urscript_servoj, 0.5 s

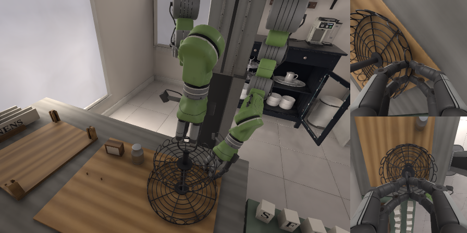R joints -23 23 71 15 54 -141 -106, 571 6 260, 0 0 -100, -100 -5 0, 1, tips 18 -11 143, 18 6 141, -18 9 142, -18 -6 141. L joints -6 -27 46 78 43 -93 -9, 479 91 34, 31 -29 -91, -66 62 -42, 0, tips 18 8 145, 18 -6 146, -18 -6 146, -18 8 146. Torso joints 738. Base. Camera 946 89 614, -77 -26 -59, -36 93 6
servoj([-0.3948, 0.3939, 1.2465, 0.2647, 0.9499, -2.4581, -1.8486]) # right
rq_move(253) # right
set_thumb([0.018, -0.011, 0.143]) # right
set_index([0.018, 0.006, 0.141]) # right
set_middle([-0.018, 0.009, 0.142]) # right
set_ring([-0.018, -0.006, 0.141]) # right
servoj([-0.1107, -0.4633, 0.8020, 1.3680, 0.7433, -1.6225, -0.1656]) # left
rq_move(255) # left
set_thumb([0.018, 0.008, 0.145]) # left
set_index([0.018, -0.006, 0.146]) # left
set_middle([-0.018, -0.006, 0.146]) # left
set_ring([-0.018, 0.008, 0.146]) # left
set_torso([0.738])
set_base([0.000, 0.000, 0.0000])

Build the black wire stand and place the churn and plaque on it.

servoj([-0.3937, 0.3971, 1.2886, 0.2022, 0.9204, -2.4174, -0.7187]) # right
rq_move(255) # right
set_thumb([0.018, 0.000, 0.139]) # right
set_index([0.018, -0.008, 0.135]) # right
set_middle([-0.018, -0.006, 0.137]) # right
set_ring([-0.018, 0.007, 0.136]) # right
servoj([-0.1098, -0.4799, 0.8245, 1.3629, 0.7434, -1.6173, -0.1706]) # left
set_thumb([0.018, -0.004, 0.139]) # left
set_index([0.019, 0.018, 0.130]) # left
set_middle([-0.017, 0.018, 0.131]) # left
set_ring([-0.017, -0.012, 0.137]) # left
set_torso([0.736])
set_base([0.000, 0.000, -0.0001])
